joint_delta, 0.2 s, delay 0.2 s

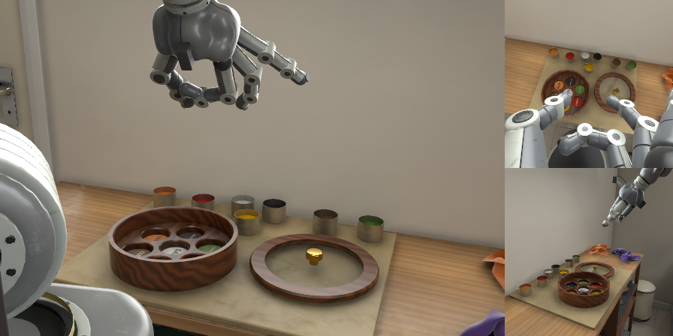R joints 58 -18 41 134 32 31 39, 531 -74 336, 60 -6 -79, -6 -100 3, 61, tips 0 -43 176, 30 126 155, 0 41 178, -30 -25 120. Torso joints 755. Base. Camera -248 -234 498, 94 12 -33, 14 -99 3

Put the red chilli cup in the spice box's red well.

R484499504495441507571499t500500500i500500500m500500500r500500499 B500500500
